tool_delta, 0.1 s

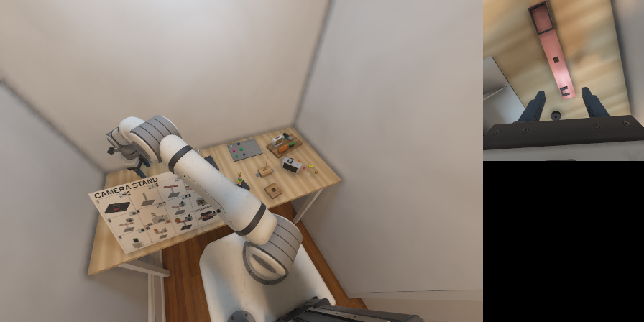R -493 666 492, 0 100 0, -7 0 100, 64. Base. Camera 774, 0 77 64, 100 0 0

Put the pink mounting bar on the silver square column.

R541488529500501480500
